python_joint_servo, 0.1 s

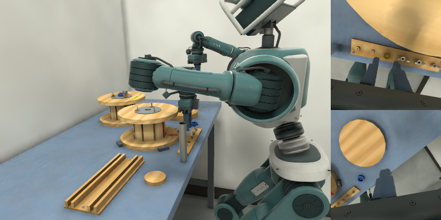R joints 111 84 -86 107 -80 114 -126, 355 -433 219, 0 0 -100, -47 -88 0, 0. L joints 100 16 -98 119 -84 81 -78, 308 -1 82, 1 0 -100, 0 -100 0, 29. Torso joints 327. Base. Camera 80 904 424, 32 -91 -28, -95 -32 -5
right.servo_j([1.944, 1.460, -1.495, 1.873, -1.388, 1.981, -2.197])
right.gripper.move(0.000)
left.servo_j([1.752, 0.272, -1.703, 2.075, -1.466, 1.418, -1.357])
left.gripper.move(0.029)
torso.move(0.327)
base.move(0.000, 0.000, 0.000)

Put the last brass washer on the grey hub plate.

right.servo_j([1.943, 1.461, -1.495, 1.874, -1.388, 1.981, -2.197])
left.servo_j([1.708, 0.262, -1.748, 2.093, -1.533, 1.383, -1.324])
